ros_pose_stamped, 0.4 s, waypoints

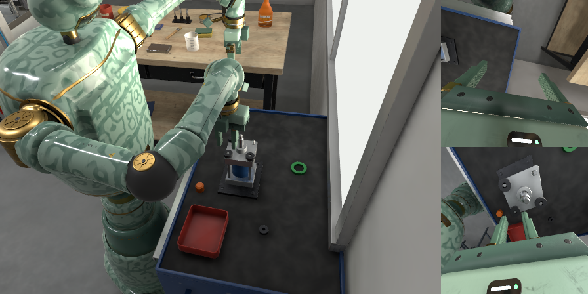R 423 -28 181, 0 0 -100, 99 -11 0, 30. L 376 333 222, 0 0 -100, 0 100 0, 110. Base. Camera 575 -636 795, -19 68 -71, 97 22 -5
right_pose: {position: {x: 0.4233, y: -0.0276, z: 0.1810}, orientation: {x: -0.746, y: -0.666, z: 0.001, w: 0.001}}
right_gripper: {position: 0.0304}
left_pose: {position: {x: 0.3762, y: 0.3328, z: 0.2223}, orientation: {x: 0.000, y: -1.000, z: 0.000, w: 0.000}}
left_gripper: {position: 0.1100}
base: {forward: 0.0000, left: 0.0000, turn_left: 0.000}

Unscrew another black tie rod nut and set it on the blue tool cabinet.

right_pose: {position: {x: 0.4256, y: -0.0274, z: 0.1406}, orientation: {x: -0.746, y: -0.666, z: 0.001, w: 0.001}}
left_pose: {position: {x: 0.3762, y: 0.3328, z: 0.2222}, orientation: {x: 0.000, y: -1.000, z: 0.000, w: 0.000}}
base: {forward: 0.0000, left: 0.0001, turn_left: 0.000}
